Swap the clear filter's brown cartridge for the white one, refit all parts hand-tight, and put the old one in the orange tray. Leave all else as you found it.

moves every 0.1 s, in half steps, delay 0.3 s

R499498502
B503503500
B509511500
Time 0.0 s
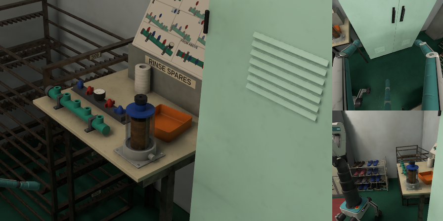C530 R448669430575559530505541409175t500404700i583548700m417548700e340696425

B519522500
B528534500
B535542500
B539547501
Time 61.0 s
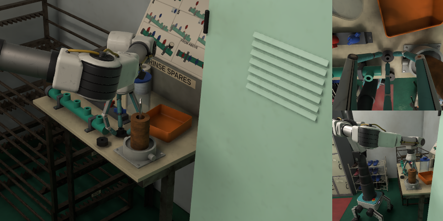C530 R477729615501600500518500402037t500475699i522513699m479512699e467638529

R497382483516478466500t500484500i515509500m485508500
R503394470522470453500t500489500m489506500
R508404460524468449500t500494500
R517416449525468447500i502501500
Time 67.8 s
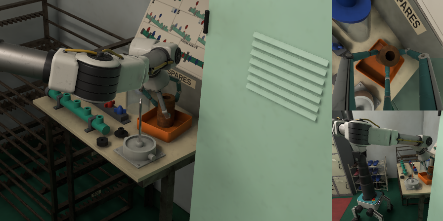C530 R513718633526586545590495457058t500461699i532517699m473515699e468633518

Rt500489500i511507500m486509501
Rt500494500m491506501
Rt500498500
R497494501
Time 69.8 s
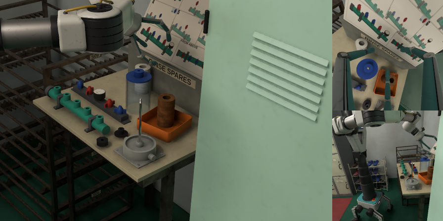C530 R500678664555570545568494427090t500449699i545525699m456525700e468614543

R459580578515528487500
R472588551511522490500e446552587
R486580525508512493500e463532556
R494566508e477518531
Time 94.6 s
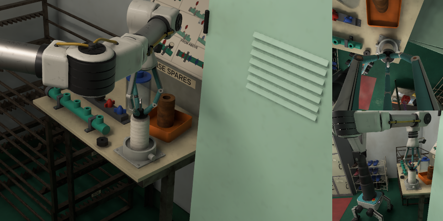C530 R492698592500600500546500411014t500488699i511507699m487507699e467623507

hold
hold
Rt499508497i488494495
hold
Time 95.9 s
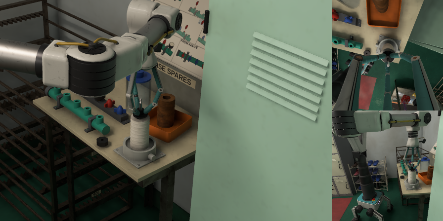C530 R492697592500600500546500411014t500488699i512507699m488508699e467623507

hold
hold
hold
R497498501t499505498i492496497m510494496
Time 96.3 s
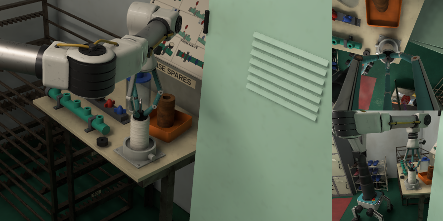C530 R492699592500600500546500411014t500488699i512507699m488508699e467624507

Rt500501499i498499499m502499499
R497496501t500499500i501500500m499500500
Rt500499500i501501500m499501500
Rt500498500i501501500m499501500
R497490501t500499500
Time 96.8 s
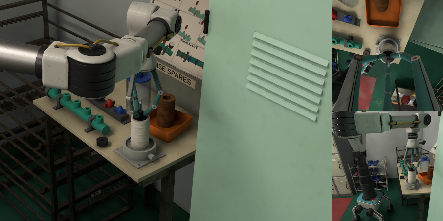C530 R492699592500600500546500411016t500487699i513507699m487508699e467624507

R497468501t500495500i503502500m496502500
R497440505t500489500i509505500m491505500
R497410516500498500500t500484500i513507500m487507500
R495394531t500482500i515509500m485508500
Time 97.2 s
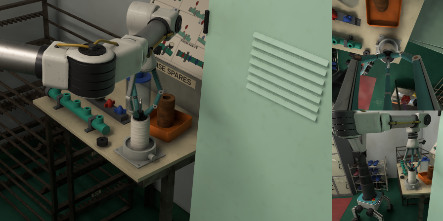C530 R492698592500600500546500411021t500484699i515509699m485510699e467623507

R493398557500496500500t500483500i515509500m484508500
R491416582500496500500t500483500i515509500m484509500
R489448609500494500500t500483500i516509500m484509500
R488476625500494500500t500483500i516509500m485509500
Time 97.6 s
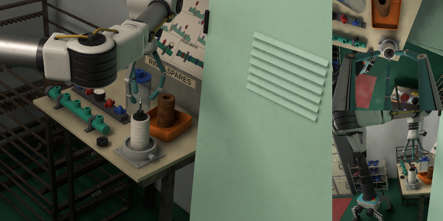C530 R492684595500600500547500412057t500465699i529517699m470518699e467619509

R489504632498494499500
R489522632501494498500m496503500
R488536629501494498500
R487544627501494498500
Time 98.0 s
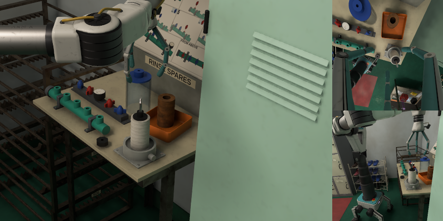C530 R491676613499600500550500413102t500443699i549529700m450529699e469614525

R488552625501494498500
R488556620
R489556609501496498500
R490550597
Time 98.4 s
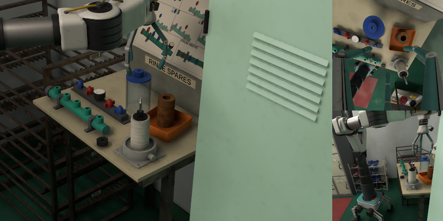C530 R490682635499600499553500415108t500440699i552530699m448531699e467615547

R491542575501496498500
R493532557
R496518533
hold
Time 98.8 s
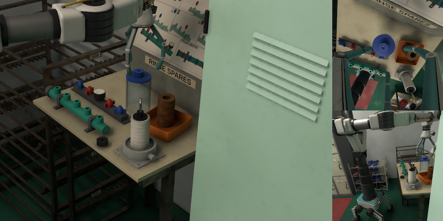C530 R489692654499600499555500416108t500440699i552530699m448531699e461620568

R498500504
hold
hold
R496520500
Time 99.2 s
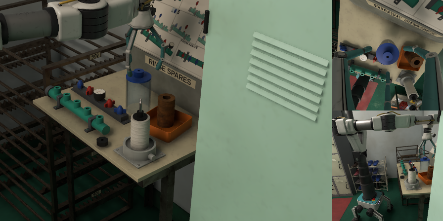C530 R488695660500600499556500417108t500440699i552530699m448531699e457621576

R496546500t500504500i497498500m503498500
R496576500t500505500i496497500m504497500
R497590501t500502500i499499500m501499500
R497592501t500506500i493496500m507496500
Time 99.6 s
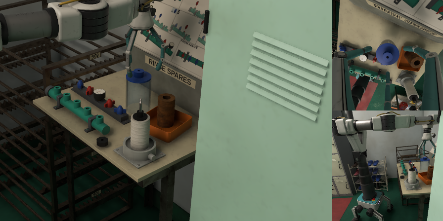C530 R488697660500600500556500417108t500440699i552530699m448531699e457622576

R498580499t500501500i498499500m502499500
R497562501
R498544499t500503500i498499500m502499500
R497526501t500506500i496497500m504497500
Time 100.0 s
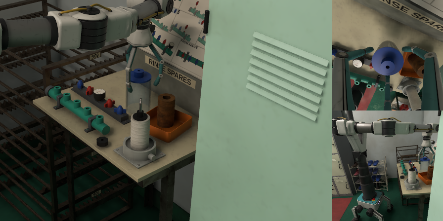C530 R488714660500600499556500417093t500447699i546526699m454526699e455631577

hold
R496504500t500505500i496498500m504497500
Rt500505500i495498500m501500500
Rt500505500
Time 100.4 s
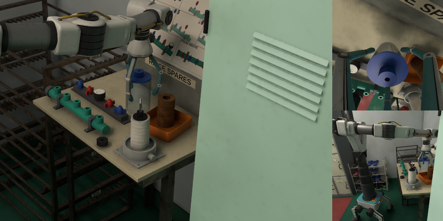C530 R488720660500600500556500417087t500451699i543524699m456525699e454634578

R498498499t500502500m503498500
Rt500507500i491494499m511493499
Rt500512499i484490498m518489498
Rt500514498i482489497m520488497
R497484501i482489497m519489497
R497458501
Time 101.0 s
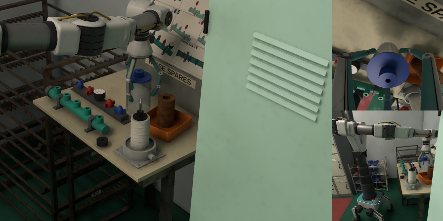C530 R488720660500600500556500417082t500454699i541524699m458524699e454634578

R497424496i481489497
R497396488
R498384471500502500500
R500382449500504500500
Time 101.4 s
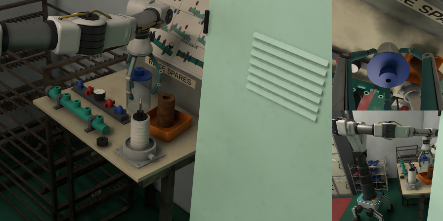C530 R488717660500600500556500417080t500455699i541523699m459524699e455633578

R503388428500506500500
R503396413
R505404405499504502500
R504410401499504502500
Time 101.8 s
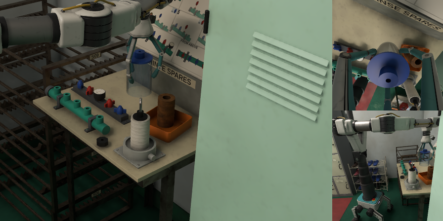C530 R489698654500600500554500416080t500455699i540523699m459524699e460624571

R503414398499506502500
R503420393499506502500
R502424391497506501500
R503426389497506501500
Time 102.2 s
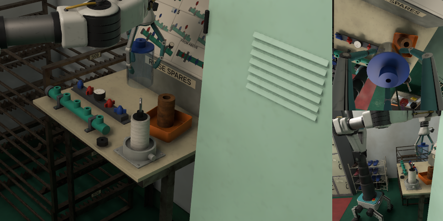C530 R490682638500600500552500415080t500455699i540523699m459524699e466616553

R504430387
R504434387500504500500
R505440390499504502500
R503450398
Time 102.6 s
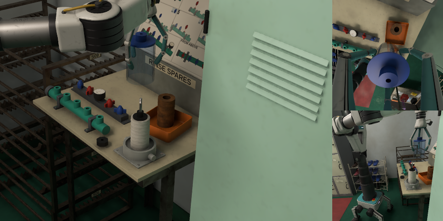C530 R491670619500600500549500413080t500455699i540523699m459524699e469611535

R502464415497504501500
R500480434
R501502456e493498457
R499526478
